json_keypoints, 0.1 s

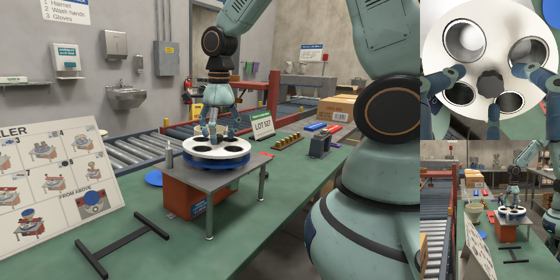R 372 -69 231, -1 0 -100, 20 -98 0, 69, tips 0 -44 147, 37 18 146, -33 27 146. Base. Camera 101 548 426, 41 -86 -30, -90 -44 2
{"arm": {"points": [372.6, -69.0, 350.5, 362.7, -25.4, 230.5, 380.7, -112.8, 230.5], "thumb": [0.0, -43.9, 146.7], "index": [37.4, 18.1, 146.2], "middle": [-33.2, 26.5, 146.3]}, "base": [0.0, 0.0, 0.000]}

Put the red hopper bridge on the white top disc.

{"arm": {"points": [372.7, -68.9, 350.4, 356.6, 3.6, 230.4, 386.7, -141.6, 230.3], "thumb": [0.0, -71.9, 146.7], "index": [65.4, 37.1, 146.2], "middle": [-63.2, 37.5, 146.3]}}
